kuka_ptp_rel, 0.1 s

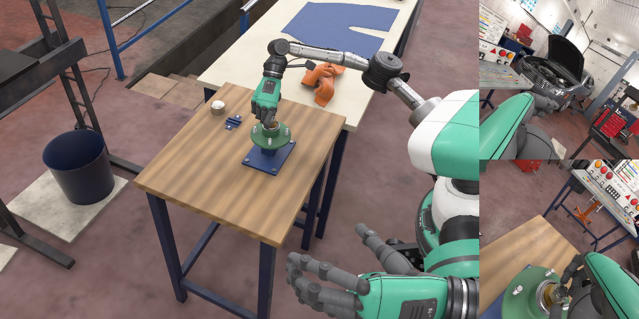R joints 123 51 -91 70 129 -87 -61, 593 -240 983, 1 0 -100, 9 100 0, 18, tips 17 23 106, 17 70 108, 6 43 74, -10 41 64, -21 39 59. L joints 66 78 29 114 83 -88 91, 402 381 1323, 73 -64 -25, -68 -71 -17, 96, tips 15 12 123, 21 -106 124, 4 -106 125, -13 -107 122, -28 -104 102. Torso joints 131. Base. Camera 440 675 1763, 19 -68 -71, -97 -25 -1

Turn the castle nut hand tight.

R: PTP_REL {A1 0.14, A2 -2.93, A3 -0.81, A4 -4.41, A5 1.10, A6 -4.38, A7 -6.67}
R: GRIP(18.8)
R: SET_ring({ring_x 0.0, ring_y 0.0, ring_z 1.1})
L: PTP_REL {A1 0.02, A2 0.01, A3 0.01, A4 0.08, A5 0.01, A6 -0.03, A7 0.07}
